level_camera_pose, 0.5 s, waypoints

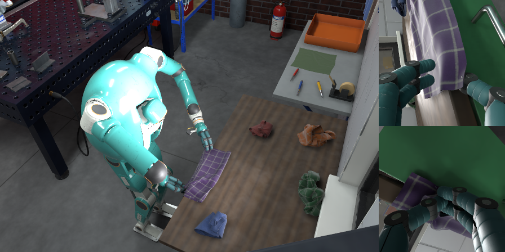R -91 1332 917, 85 46 -26, -1 50 87, 0, tips 0 -1 141, 12 2 144, -12 4 145. L 45 1289 1139, 31 42 -85, -15 91 40, 20, tips 0 20 144, 12 -17 146, -12 -17 145. Base. Camera 2078, -3 70 71, 100 4 0
R477833479585546474499550587000t500500500i500500500m500500500 L511822535531542415485591540020t500500500i500500500m500500500 B500500500

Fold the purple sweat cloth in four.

Rt500514492i500488494m500486493 L510821536531542415485591540000t500487497i500511498m500511498
